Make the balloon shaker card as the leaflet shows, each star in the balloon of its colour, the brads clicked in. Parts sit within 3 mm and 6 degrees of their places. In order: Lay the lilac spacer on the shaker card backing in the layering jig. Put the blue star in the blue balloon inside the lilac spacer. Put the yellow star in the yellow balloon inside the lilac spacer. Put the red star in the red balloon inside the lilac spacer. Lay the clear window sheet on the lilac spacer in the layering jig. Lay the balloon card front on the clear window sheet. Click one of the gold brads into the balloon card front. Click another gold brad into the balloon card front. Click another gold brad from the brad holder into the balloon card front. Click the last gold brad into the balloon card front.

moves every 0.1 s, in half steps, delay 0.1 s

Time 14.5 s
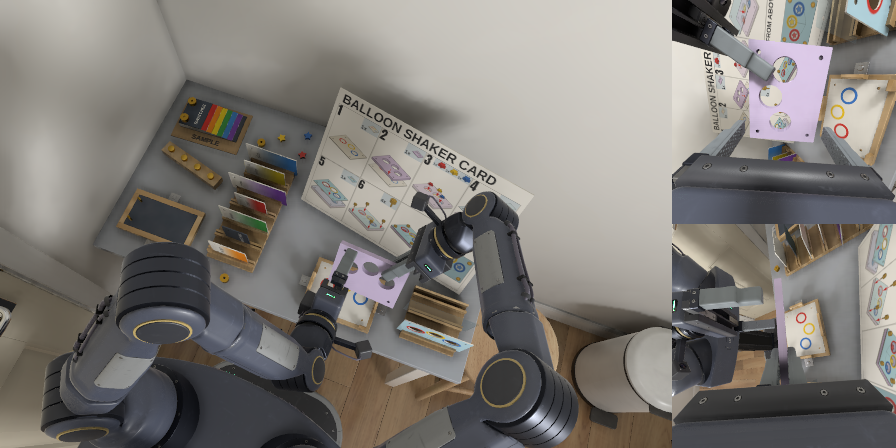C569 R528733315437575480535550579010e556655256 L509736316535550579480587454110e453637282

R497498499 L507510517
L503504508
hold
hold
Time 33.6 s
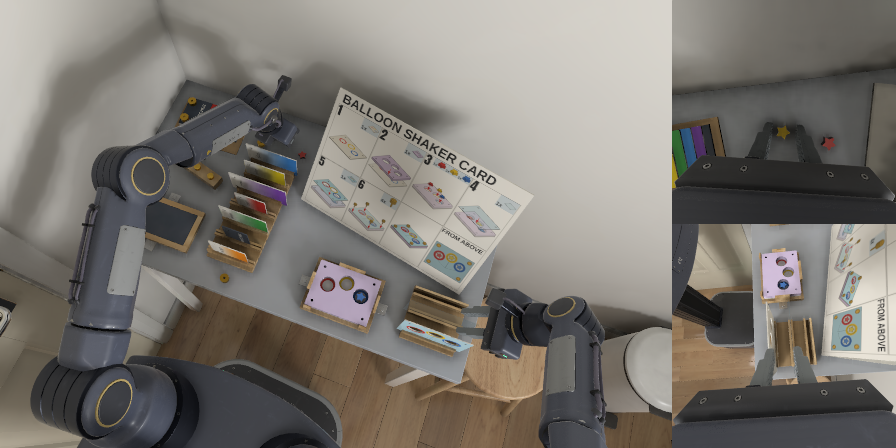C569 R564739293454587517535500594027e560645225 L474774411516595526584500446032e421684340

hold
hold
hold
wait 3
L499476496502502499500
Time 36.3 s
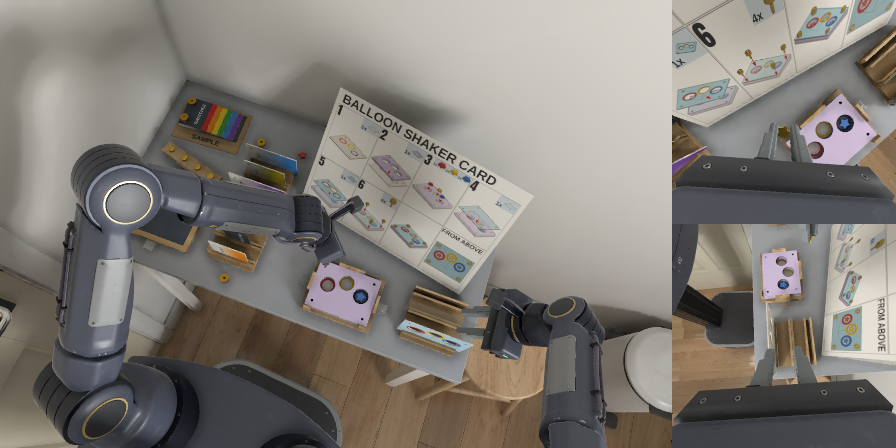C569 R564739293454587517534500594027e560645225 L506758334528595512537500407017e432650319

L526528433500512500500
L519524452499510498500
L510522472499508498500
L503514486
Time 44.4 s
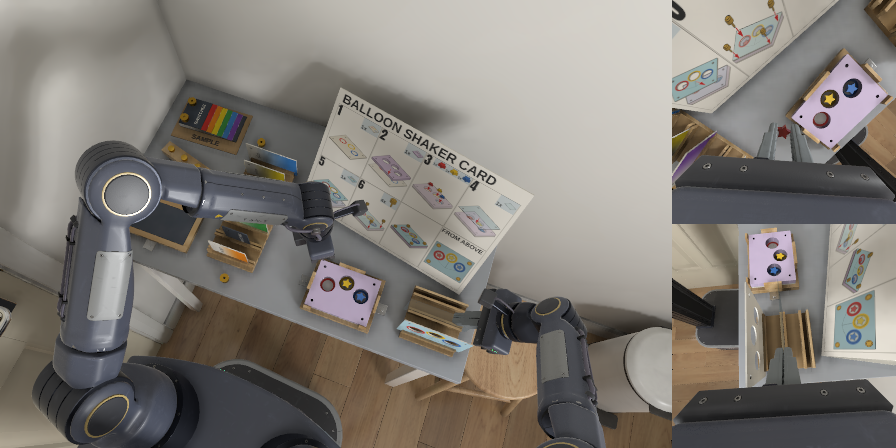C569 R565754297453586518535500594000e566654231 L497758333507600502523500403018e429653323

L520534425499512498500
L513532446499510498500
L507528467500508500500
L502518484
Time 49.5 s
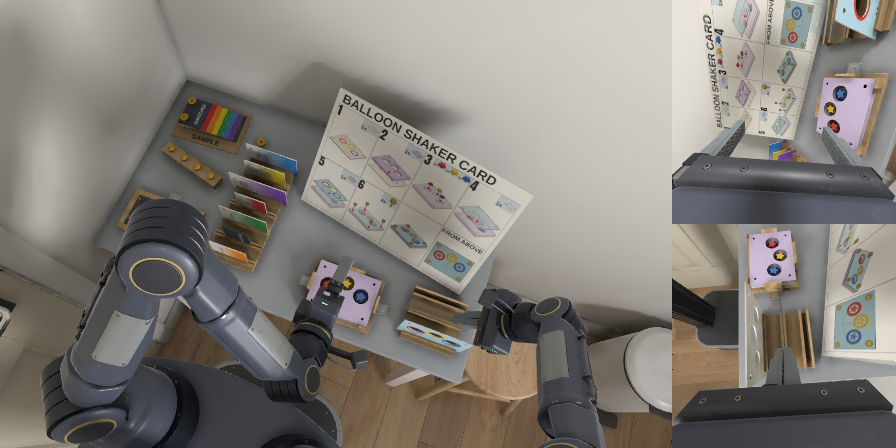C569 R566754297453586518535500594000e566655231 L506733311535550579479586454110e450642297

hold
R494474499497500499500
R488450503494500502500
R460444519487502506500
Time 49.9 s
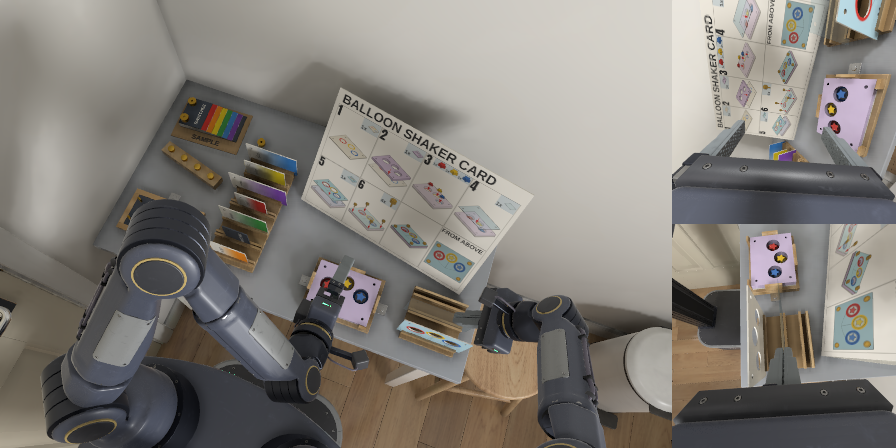C569 R565751297453587517535501594000e566654230 L507733311535550579480587454110e450642297

R429454534476504511500
R413466550470504512500e488504558 L497500499
R410470556470502512500
R410468559470502512500
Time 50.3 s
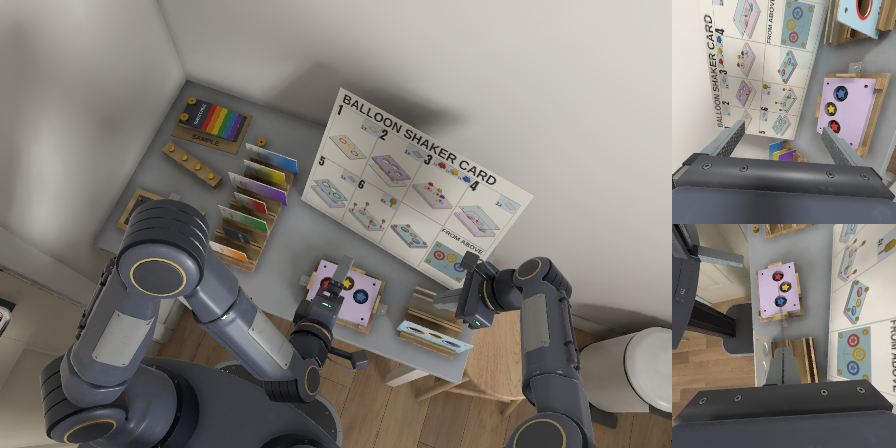C569 R551742305447585504537519591000e561651238 L506733311535550579480587454110e450642297

R413462557468504514500
R422460541470504512500
R434464524474504512500
R449474507482502509500
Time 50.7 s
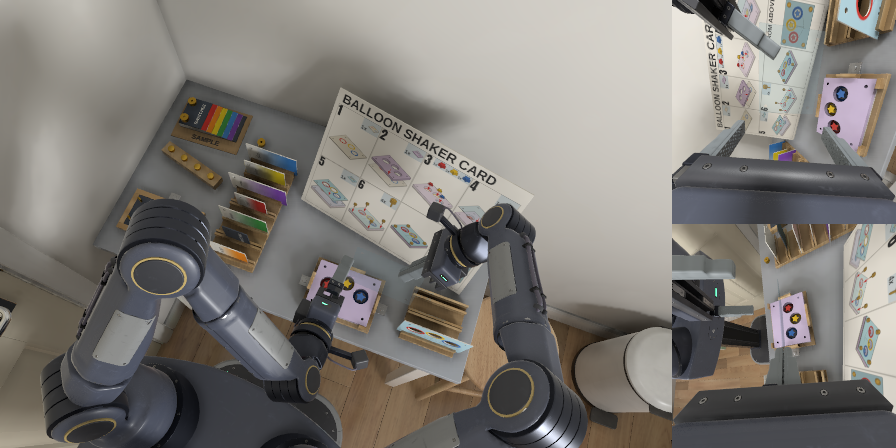C569 R536736314440579488536540584000e557654252 L506733311535550579480587454110e450642297

R462484496487502506500
R478492493492502503500
hold
hold
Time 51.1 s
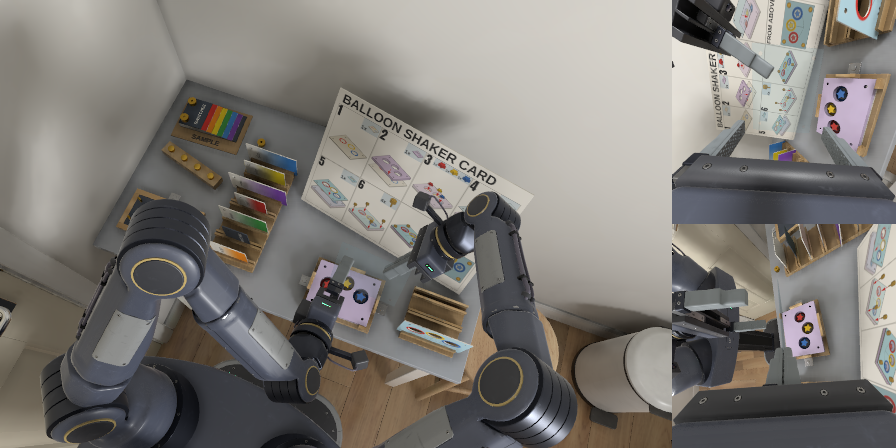C569 R528732315437575481536550579000e555654256 L506733311535550579480587454110e450642297

hold
hold
L505504511
L511512524
L515516531497500499500
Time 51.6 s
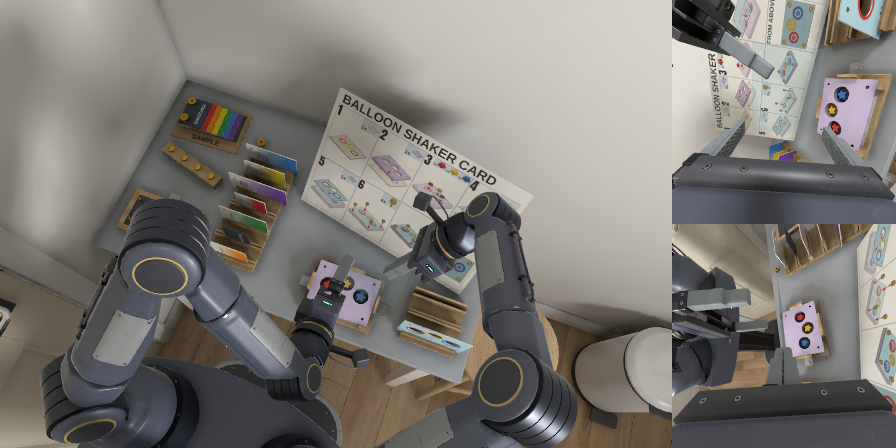C569 R528732315437575481536550579000e555654256 L507734312535550579480587454110e450642297

L516516532
R497498499 L513514527
L508510519
L501506509
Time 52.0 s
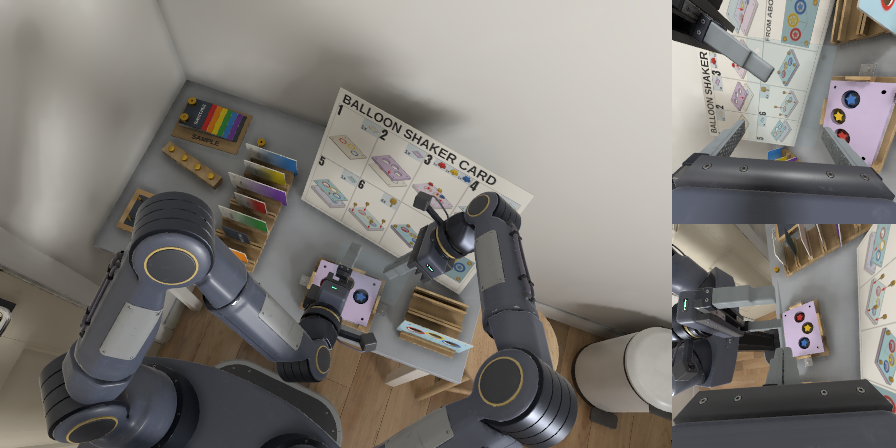C569 R528732315437575481536550579000e555654256 L510737318535551579480586453110e451645300

hold
hold
L499496498502500499493
hold
hold
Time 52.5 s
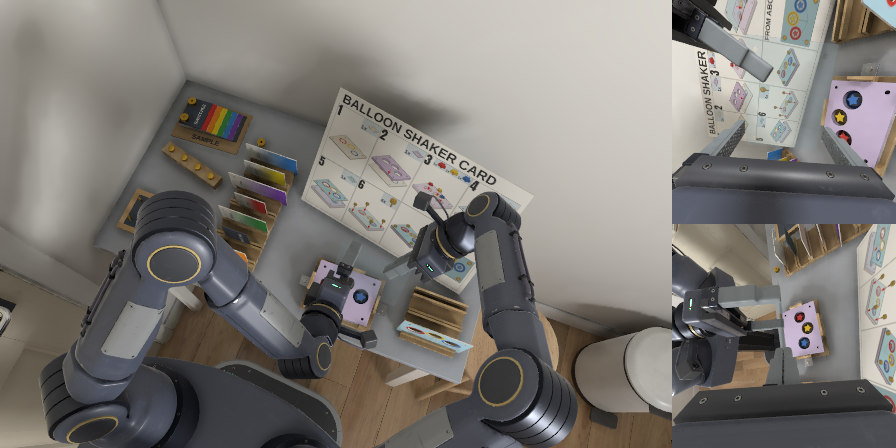C569 R528732315437575481536550579000e555654256 L511738320535551579480586453110e452646301

hold
L496500498500502500497
hold
hold
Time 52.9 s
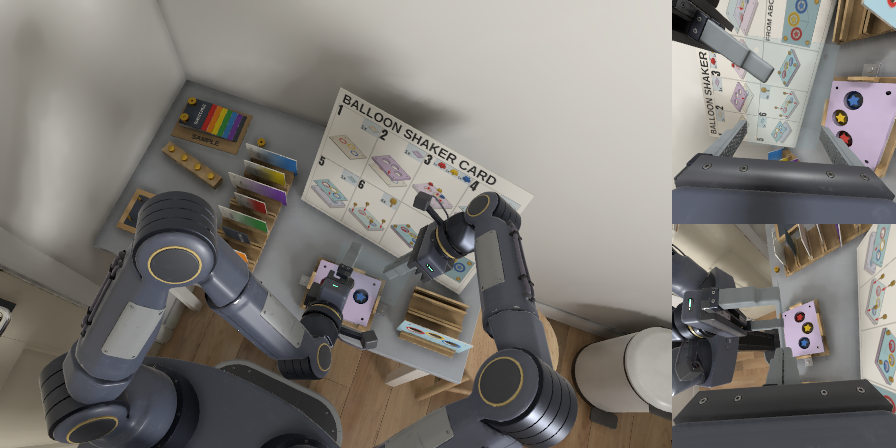C569 R528732315437575481536550579000e555654256 L511738319535550579480586454104e452646301

L497498499500500500500
hold
hold
R497498499500500500515
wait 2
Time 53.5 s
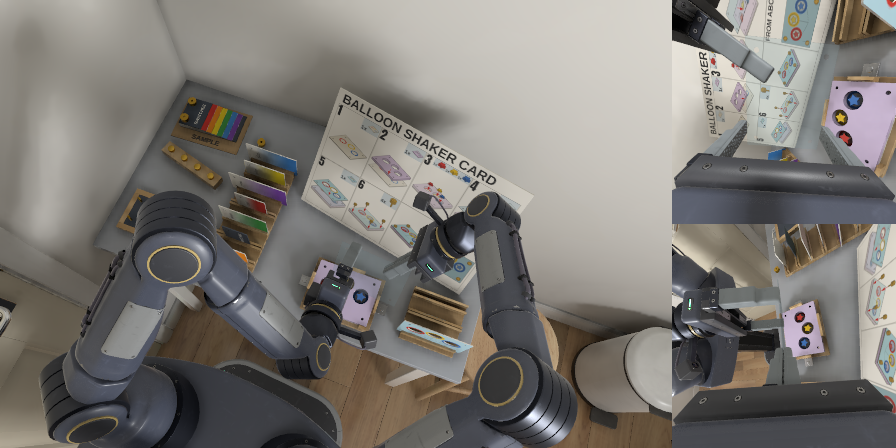C569 R528732315437575481536550579003e555654256 L511738320536550579480586454104e452646301

hold
R506490501
R519474504
R538458504503498498500 L496504498496500501500
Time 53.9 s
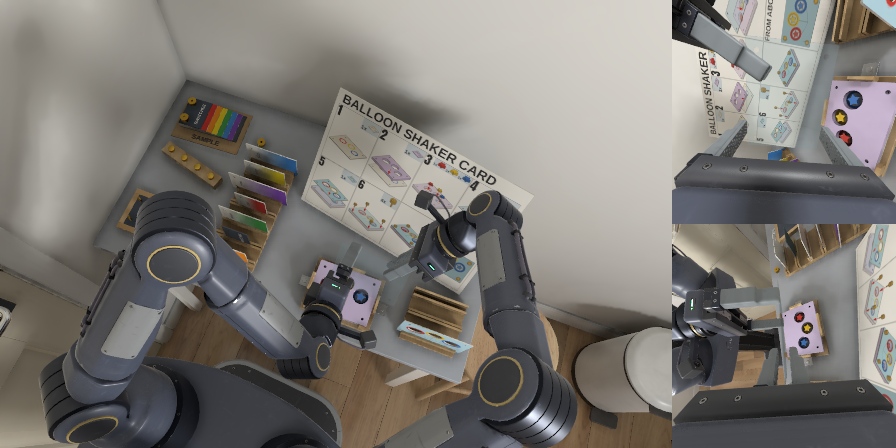C569 R529731315437575481535550579015e555654256 L511738320536550579480586454104e452646301

R555450497509498496500 L494510499489500505500
R559470473516498495505e512486456 L490520499479498509500
R551510443521498491500e516476432 L487528499470498512500
R545536423526498488509 L484534498467498515500
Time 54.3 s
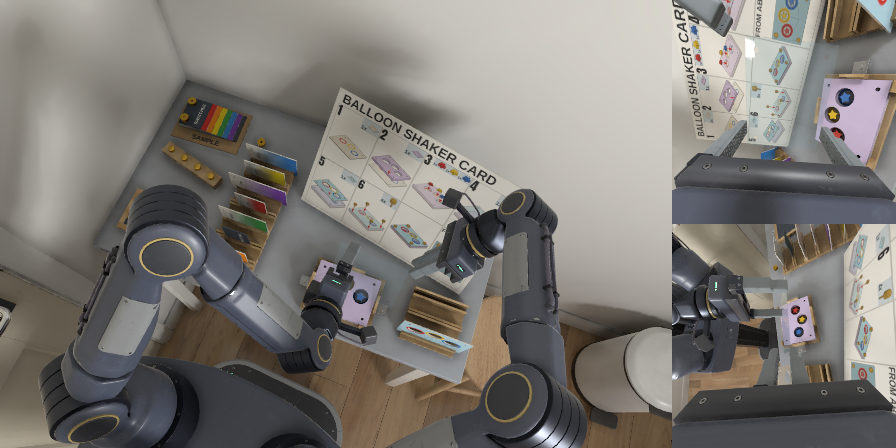C569 R541724312439578486536542583015e556652251 L510741319533560573477580445104e449645303

R543540419530496488500 L483534497467498515500
R547538419532496486500 L483536497465498516500
R550532419532496486500 L483534497464498514500
R547528426529496486500 L485534495464498514500
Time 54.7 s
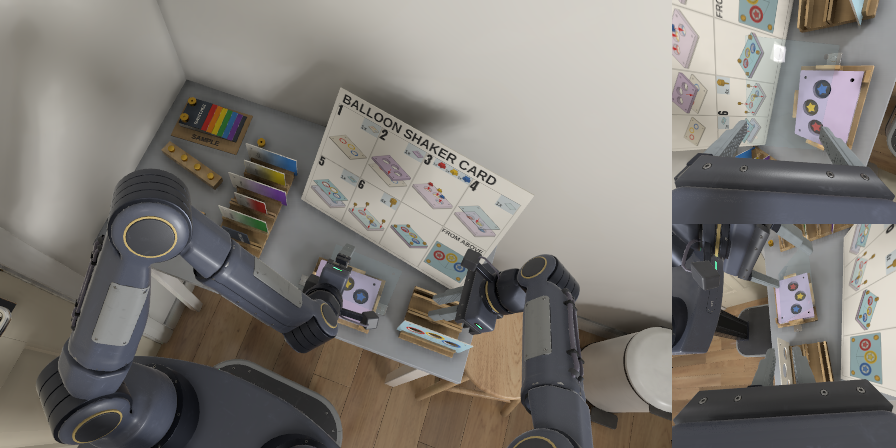C569 R551733296446584503537520591024e557645234 L507748319524579556470561427104e443646309

R538526437524496489500 L485534495464498514500
R528522451518498491503 L483532497465498516500
R519516464513498494500 L483530497467498515500
R510508479507500496500 L484530494467498515500
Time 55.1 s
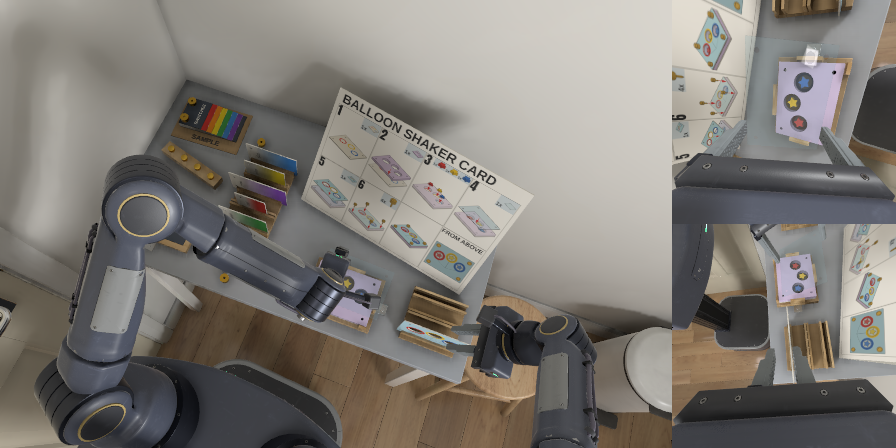C569 R559738284452586516536502593024e555640221 L504755318514593534466537413104e439650316

R502504489503500498500 L482530495464498514500
L483526497467498512500
L485522495472498511500
L490516495478500510500
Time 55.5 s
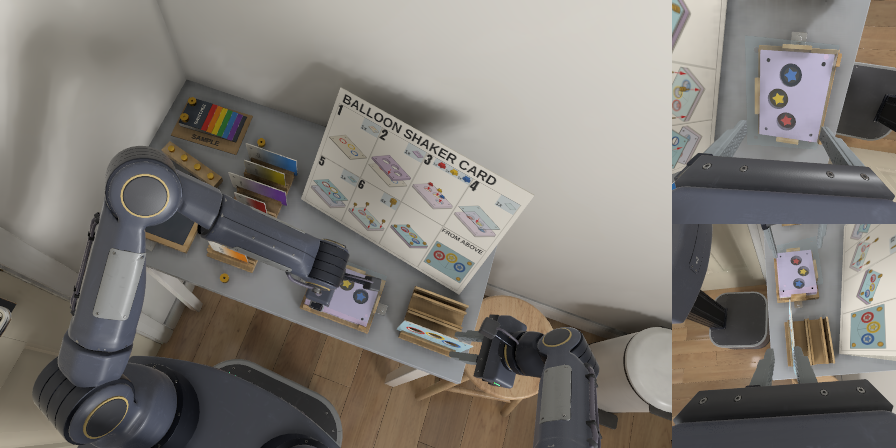C569 R560739282453587518535500593027e554640219 L502761318506599513465514407104e435658324

L491510497483500507500
L492506498489500505500
hold
hold
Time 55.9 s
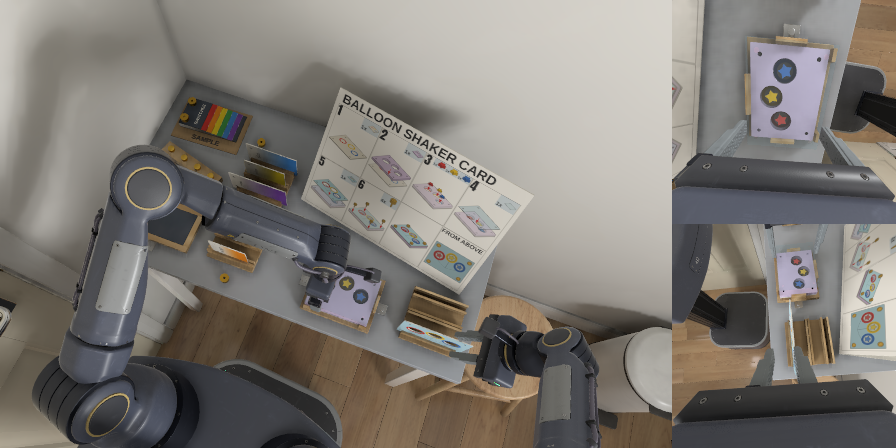C569 R560739282453587518535500594027e554640219 L500764317500600499465499406104e434664328

hold
R503516512 L497508499502498499500
R506536524500498500500 L497518499
R506554524 L497520499
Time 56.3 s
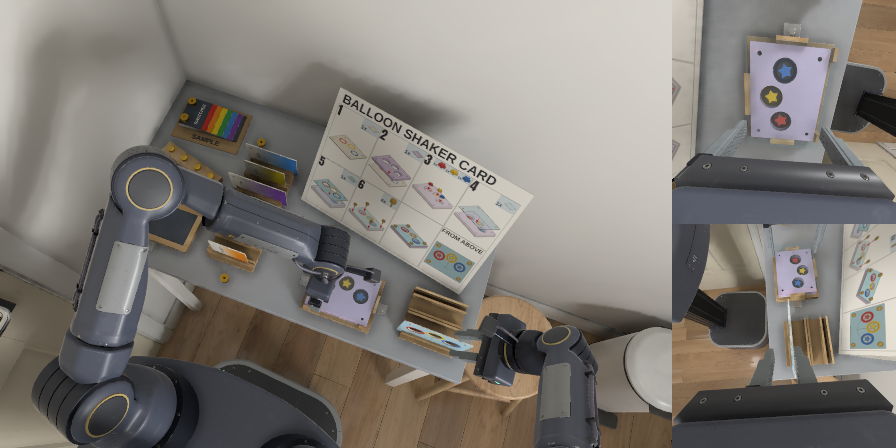C569 R560741283453587518535500594027e555641220 L500765317500600500466500406104e434664328

R504558514e538540521 L500514500502500499500
R501550504e530534514 L499510498
R498536501e520524508 L497510499
R497518499499500498500 L497506499
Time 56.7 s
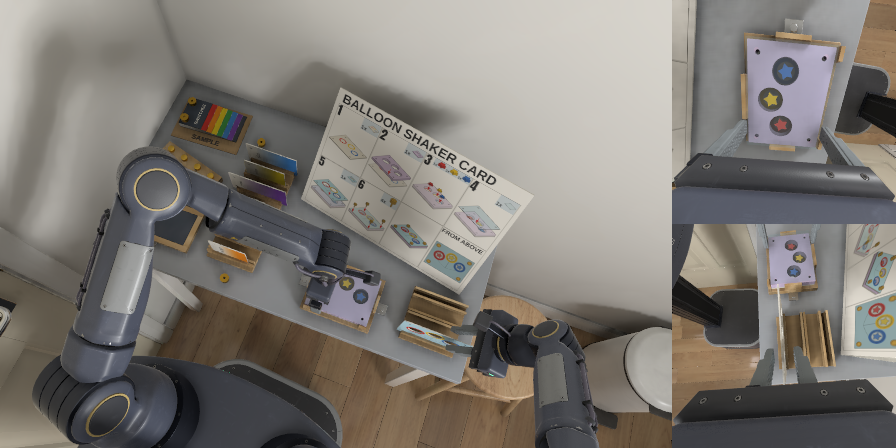C569 R562752286453586517534500594027e562648224 L500768317500600501466501406104e436666329

L497502499
hold
R499498498500500500473
hold
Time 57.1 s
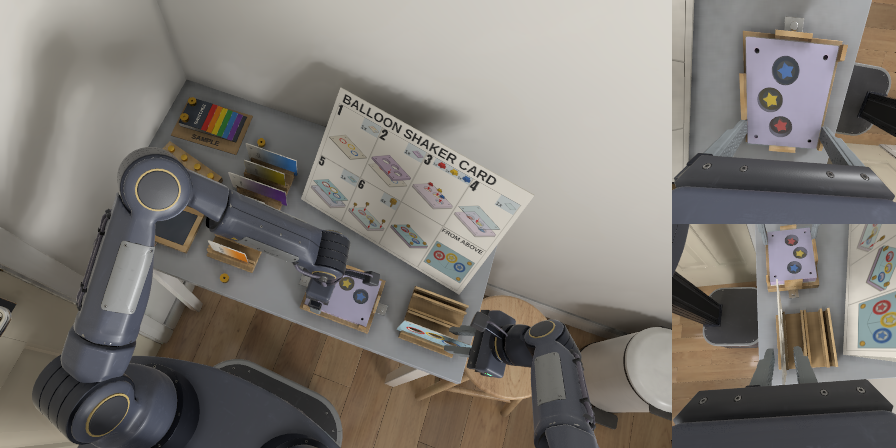C569 R561754286453587517534500594027e563649225 L500769317500600501466501406104e436666329

hold
hold
hold
hold
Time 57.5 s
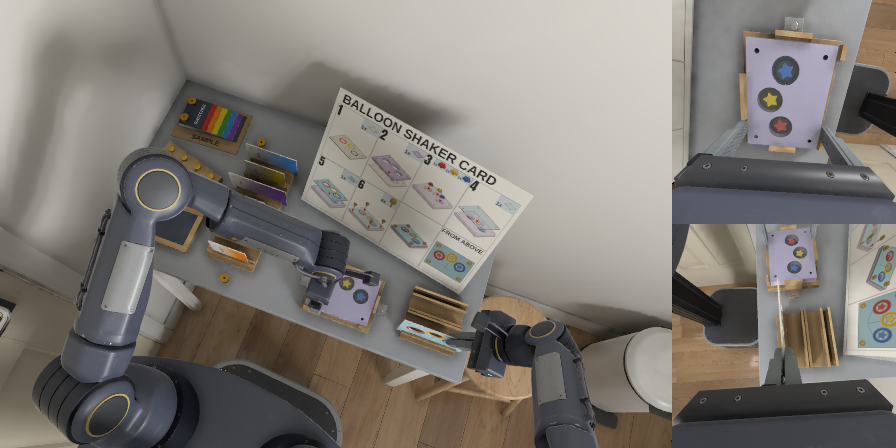C569 R562754286453587517534500594002e563650225 L500769317500600501466501406104e436666329

hold
hold
L497498499500500500506
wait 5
L499486498502500499500
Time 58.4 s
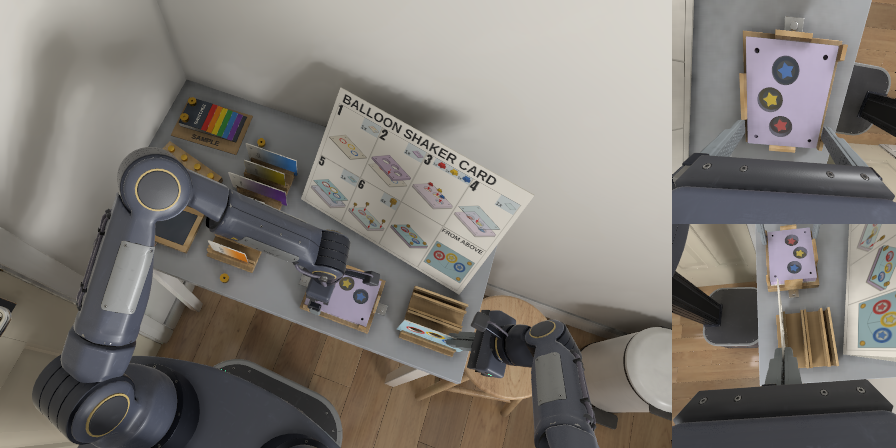C569 R562754286453587517534500594002e563650225 L500769317500600501466501406110e436666329

L500462500505500497500
L502448499514500493500
L503446498527502490500
L504452495535502487500
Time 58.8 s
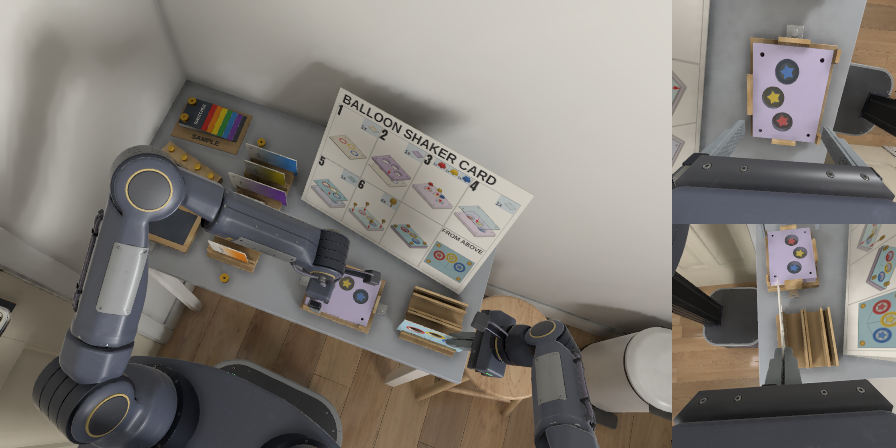C569 R562754286453587517534500594002e563650225 L500764317502600503466504406110e434661327

L507456493536502486500
R497486499 L506460491535502484500
R496462501498500501500 L508460490535502484500e514460455
R478446514492502503500 L508460490538502485500e518468457
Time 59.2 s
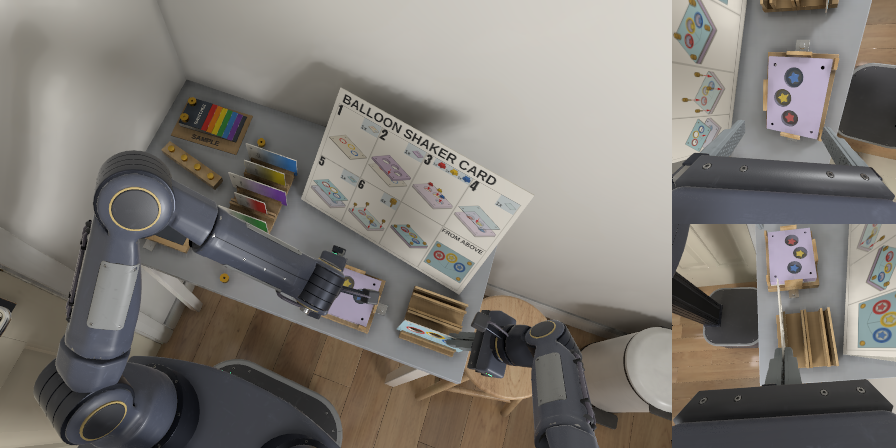C569 R562754286453587517534500594002e563649225 L502755316511596527466529411110e436649317

R453446538481502508500 L506462491538502485500e523472454
R428456559472504511500 L506462491538502485500e524476456
R421466569468504514500 L506462494535502484500e526480459
R417468571468504514500 L506460491535502484500e529486460
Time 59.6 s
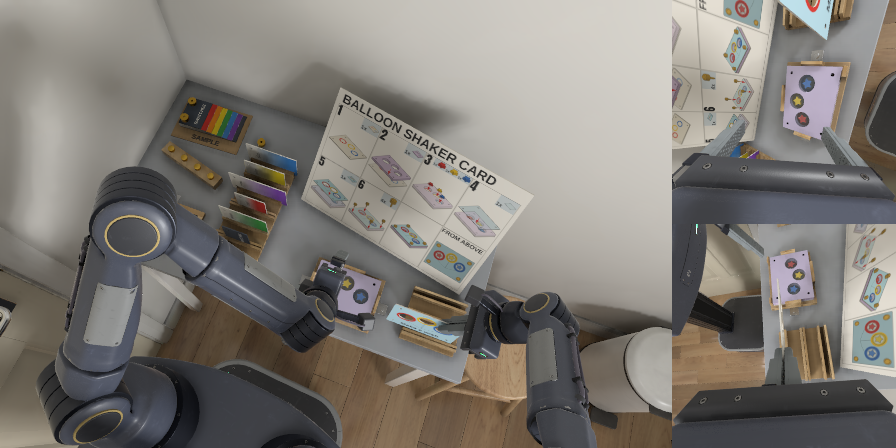C569 R553743293449586507536513592002e559646230 L504746314522582553470558424110e440643307

R418462568467504515500 L505460490536502486500
R423462562468504514500 L504462488535502487500
R430466558472504511500 L505462490532502486500
R446476545479504509500 L502470492524502489500
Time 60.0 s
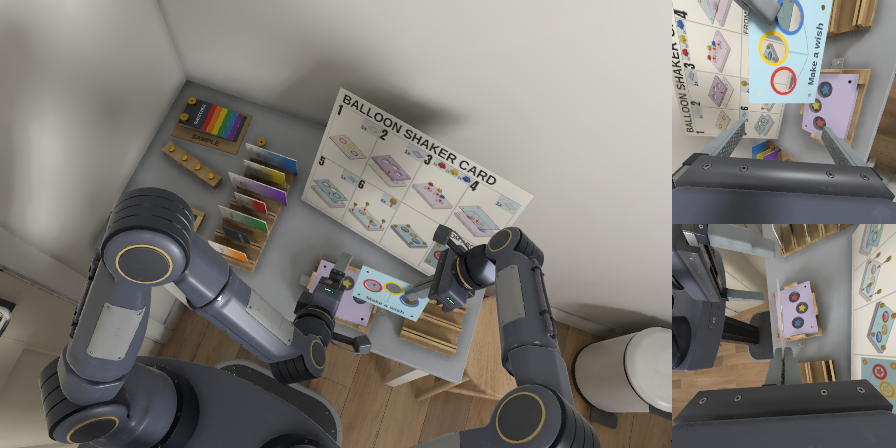C569 R537736307441580489535539585002e557650247 L506738312531563571475578442110e446641299

R457482533486504507500 L502476492517502493500
R474490519492502505500 L498486494511500495500
hold
R497498502500500500500 L497498499
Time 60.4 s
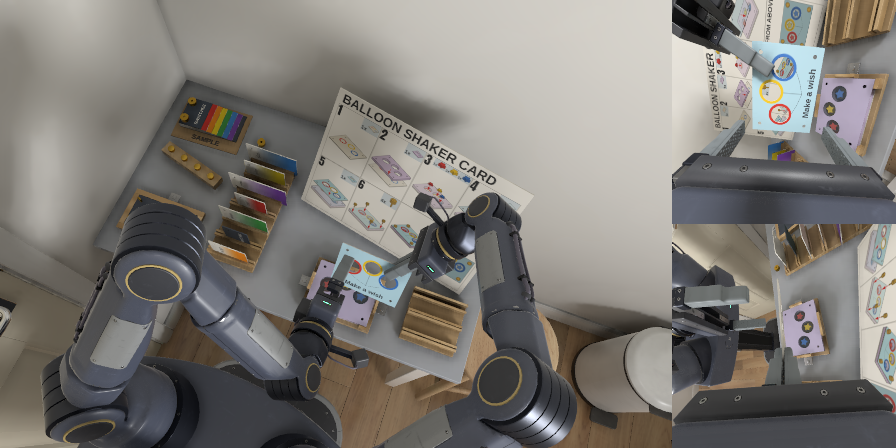C569 R528732315437575480535550579002e555654256 L506733311535551579480586453110e450640294

hold
hold
L503506512501500502500
L511512524
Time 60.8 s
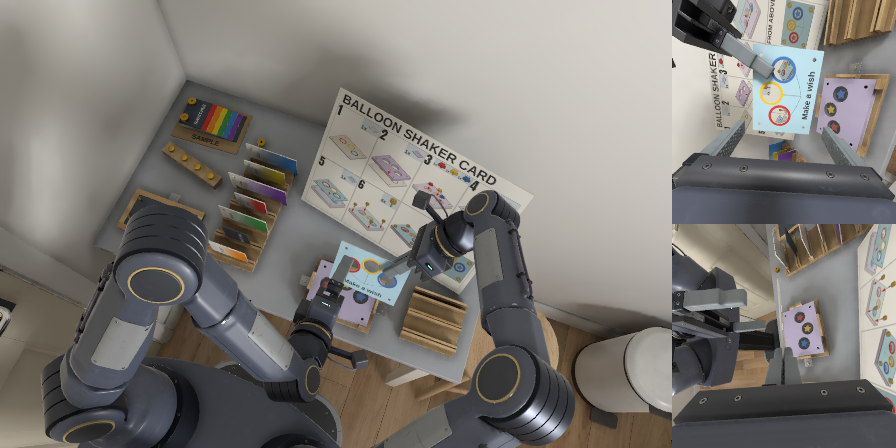C569 R528732315437575480535550579002e555654257 L506733311535550579480586454110e450640294

L515516533
L515516533498500501500
L510516527
L508510519
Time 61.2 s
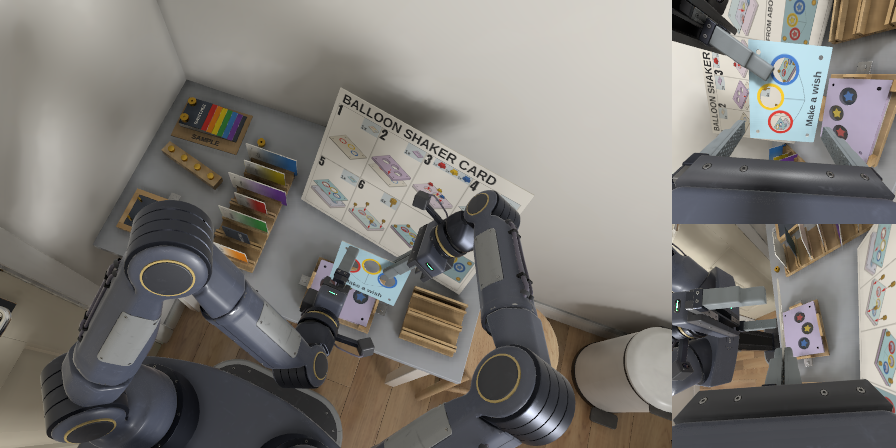C569 R528732315437575480535550579002e555654257 L509736317534551579479586454110e451643297

L502506511
hold
L497498499
L498498497500500500493
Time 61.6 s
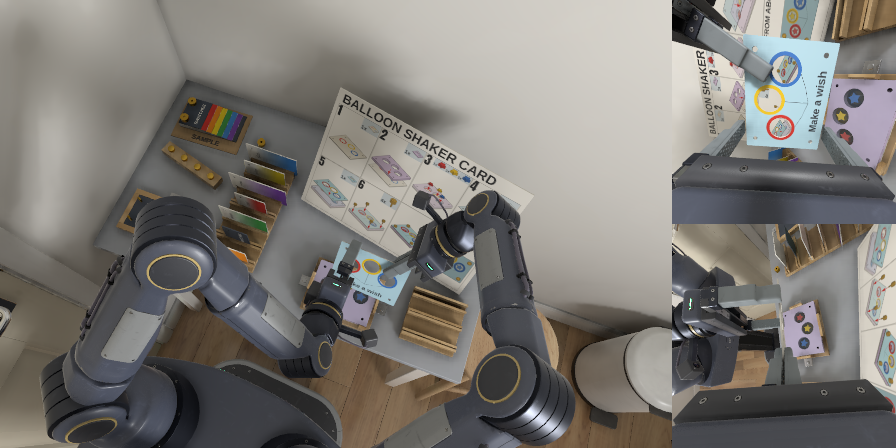C569 R528732315437575480535550579002e555654257 L511738320534551579479586454110e452644299

hold
L497498499
hold
hold
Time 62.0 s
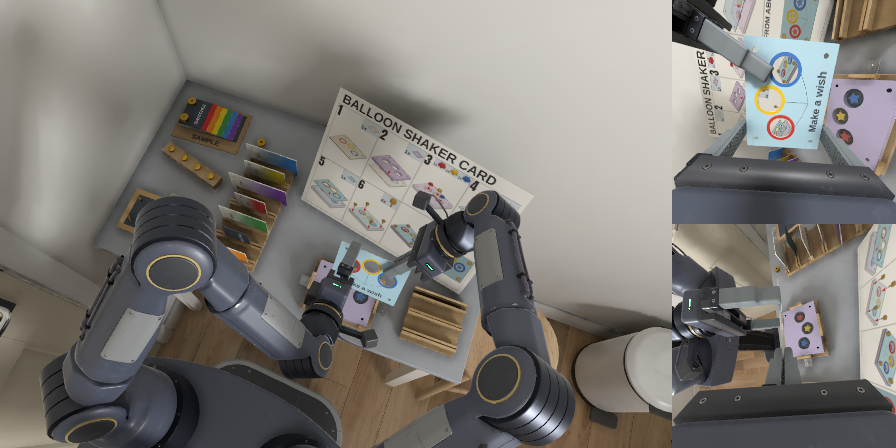C569 R528732315437575480535550579002e555654257 L511738320534551579479586454105e452644299

L497498499500500500497
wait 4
R498498497500500500514
hold
hold
R497498499
hold
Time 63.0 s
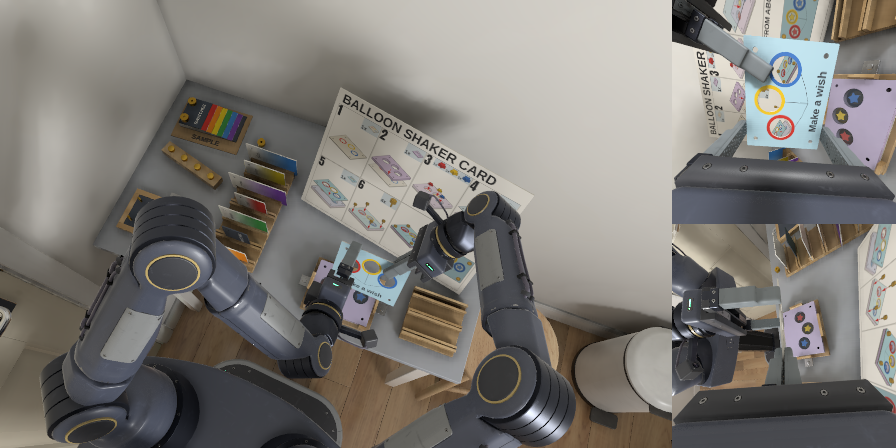C569 R528732315436575481535550579002e555654257 L511738320534551579478586454104e452644299

hold
R506490501
R519474504
R539458505503500498500 L496504498496500501500
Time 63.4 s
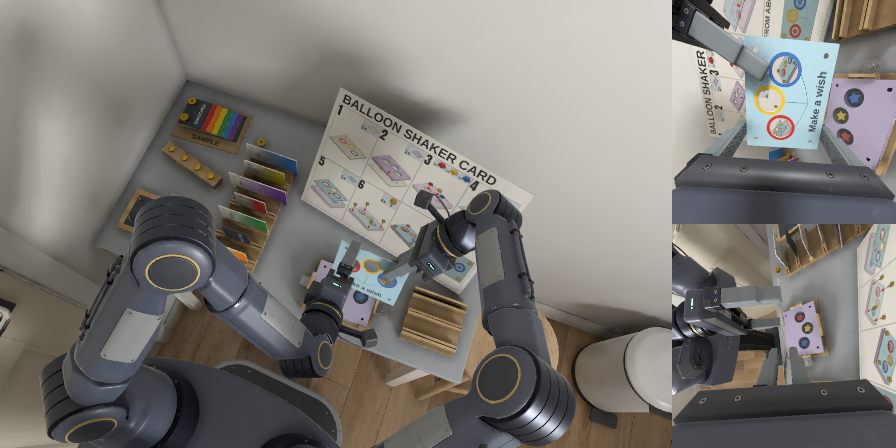C569 R529731315436575480535551579016e555654257 L511738320534551579478586453104e452644299

R559446502509500496500 L493514497488500503500
R567460482514498493504 L488522500479498509500
R568494453522496490500e516480440 L486530500473498513500
R567520435527496487508e518476421 L484534498468498514500
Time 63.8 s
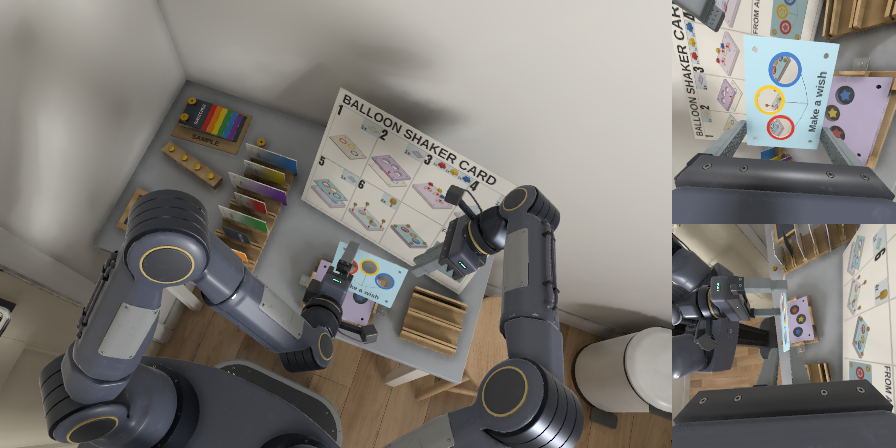C569 R542723314439578486536543583016e555652253 L509741320531561573475579444104e450644301

R568524429530496488500 L483534497465498513500
R571520430530496488503 L483532497464498514500
R573518433532496486500 L485530495464498514500
R568514439529496486500 L485528495464498514500
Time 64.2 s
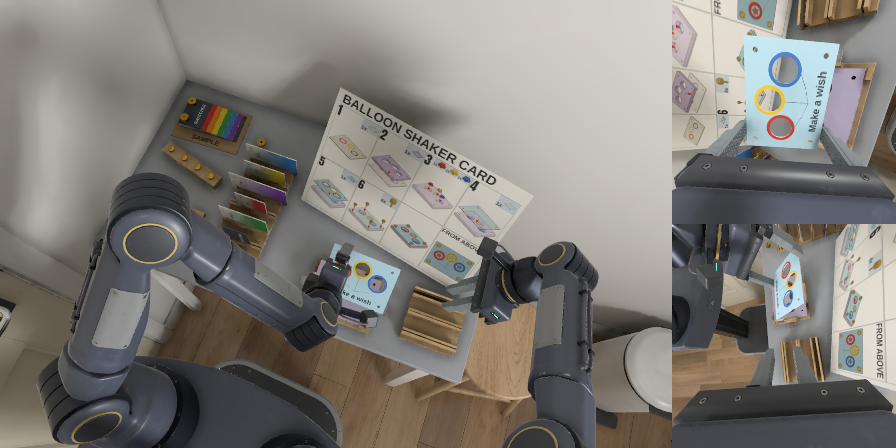C569 R555727301445584500536524590027e558646236 L507748320524577559470563429104e444645307

R556512447524496489500 L485528495464498514500
R542510458519496492500 L485528495467498515500
R531510468513498494500 L485528495465496516500
R516506480507500496500 L484528494465498513500
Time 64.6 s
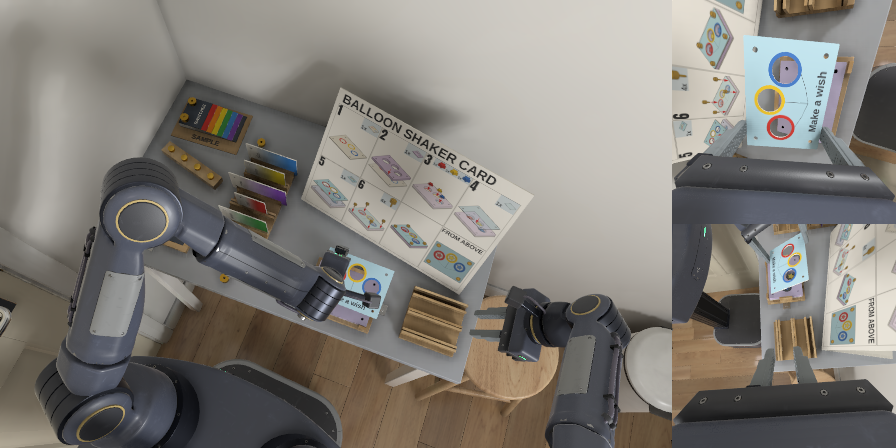C569 R568731290451586514535504594027e557643224 L504754319515592537466540415104e439648314

R505502490 L482530495465498513500
L484528494468498514500
L487524494470498512500
L490518495477498508500
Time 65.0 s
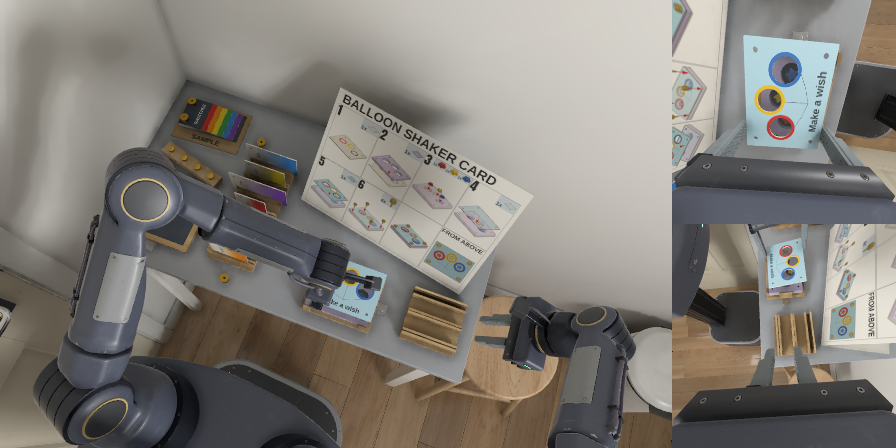C569 R570732288453587517535500594027e557643222 L501761318504599511465511407104e436656322

L491514497483500507500
L493508497491500504500
L494504499
hold
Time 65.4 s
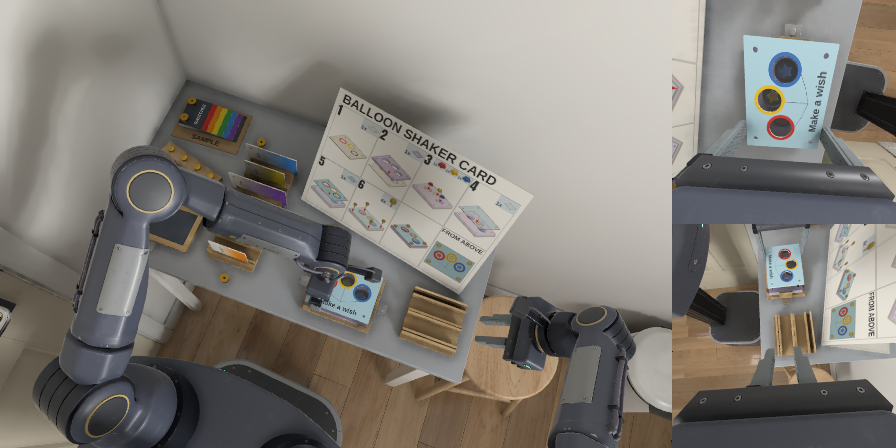C569 R570732288453587517535501594027e557643222 L500763317499600500465500406104e435662327

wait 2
L497508499
L497516499500502500500
L497518499
L499514498
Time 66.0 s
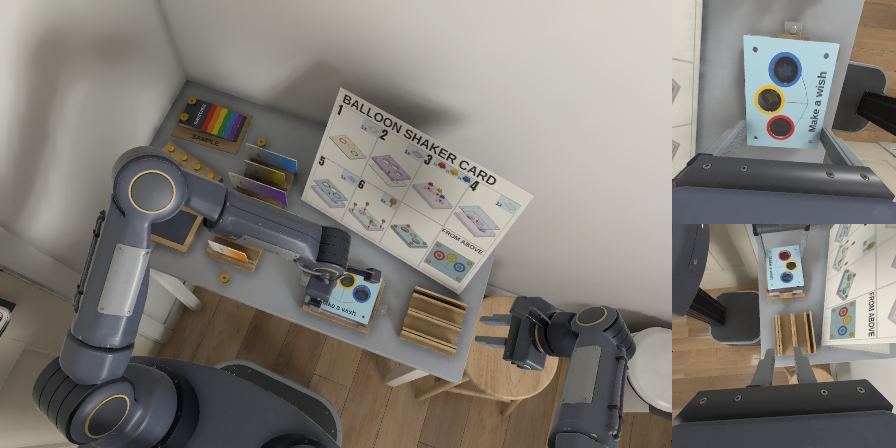C569 R570732288453587517535501594027e557643223 L500765317500600500465500406104e435663327

L498512497
L499510498
L497506499
hold
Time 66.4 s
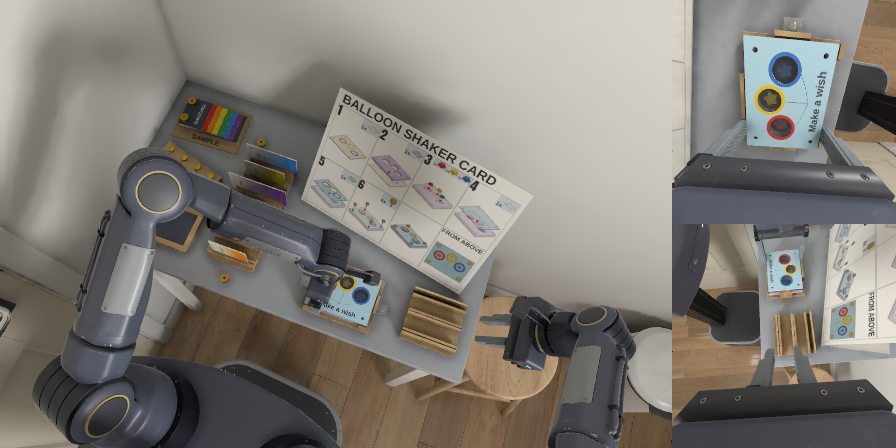C569 R570732288453587517535501594027e557643223 L500768317499600500465500407104e437665328

hold
hold
L497498499500500500506
hold
hold
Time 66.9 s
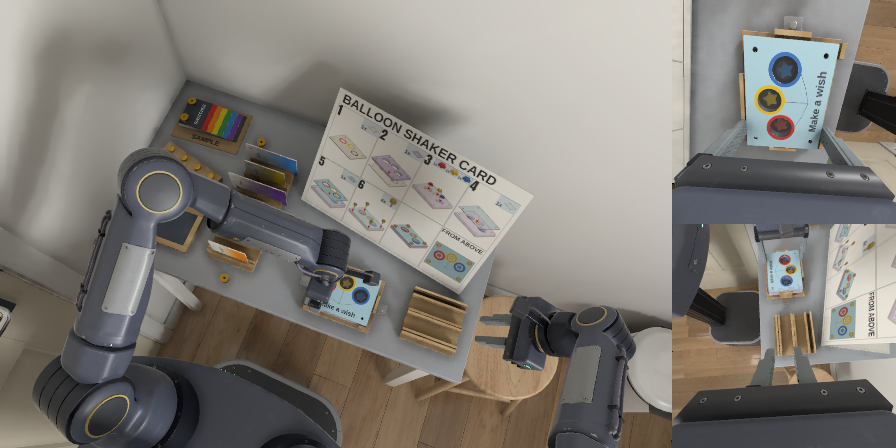C569 R570732288453587517535501594027e557643223 L500769317499600500465500407104e437665328

hold
L497486499500498500500
L497462502502496499500
L488446510502488496495
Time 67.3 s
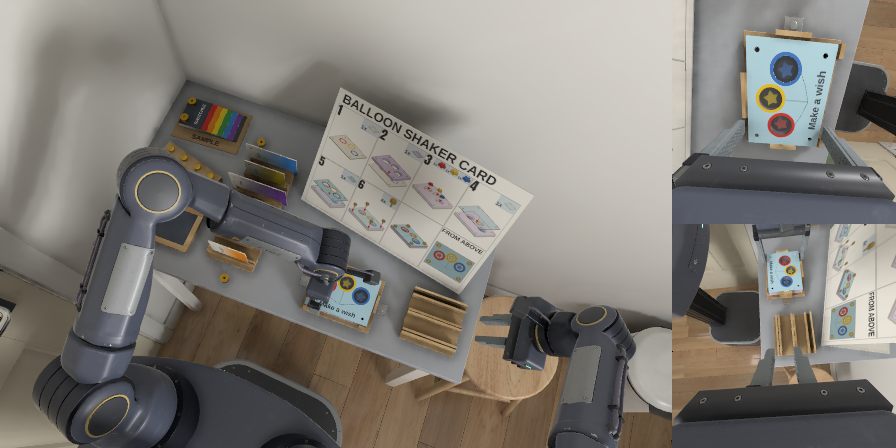C569 R570732288453587517535501594027e557643223 L500767317499600500465500406110e436665328

L471450521505476492500
L455456537505466490485
L443464544508462490500
L439470549508464490480
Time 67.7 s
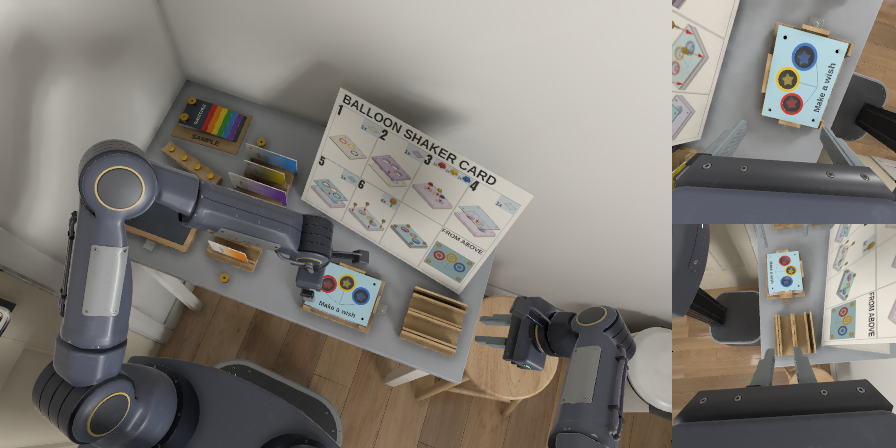C569 R570732288453587517535501594027e557643223 L494757323505600504483504402099e427656326

L437472550508464490500
L439472549507464488492
L438474548507462488500
L441476546508464490493
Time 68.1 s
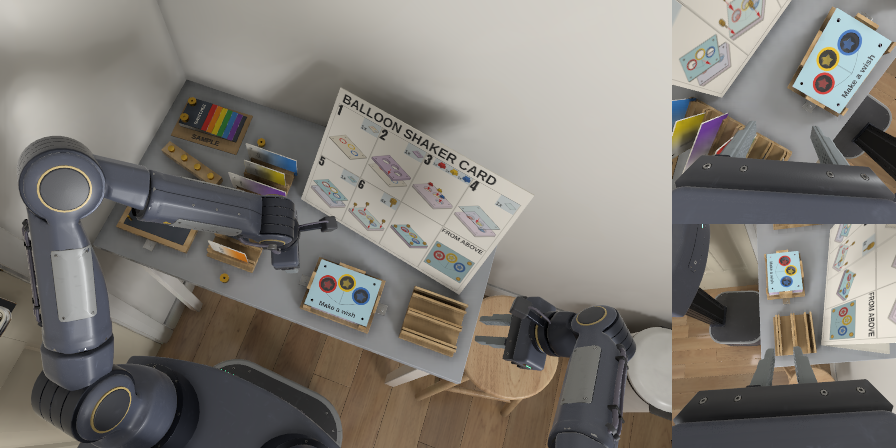C569 R570732288453587517535501594027e557643223 L483752332510599510507510401078e413648322

L441478548508464490500
L444480546508464490493
L443480544508462490500
L446482542508464490493
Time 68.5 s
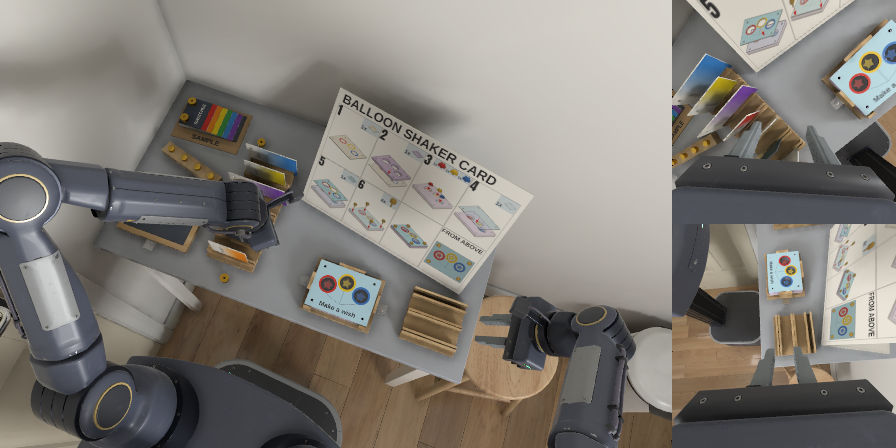C569 R570732288453587517535501594027e557643223 L469747343513597520537514408064e402642316

L446484542508464490500
L448488541508464490494
L447490539508464490500
L448492541508464490493
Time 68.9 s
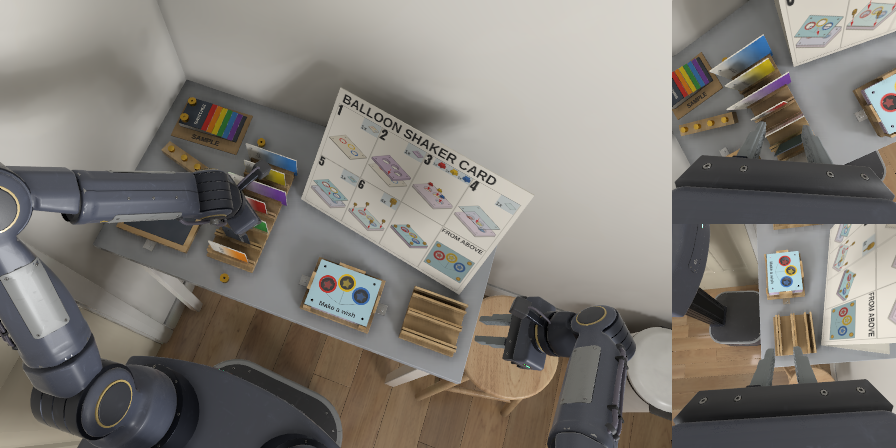C569 R570732288453587517535501594027e557643223 L458744352514595529561515422051e396638310

L448494541508464490500
L448496541507464488492
L450500540508464487500
L450504540508464490495
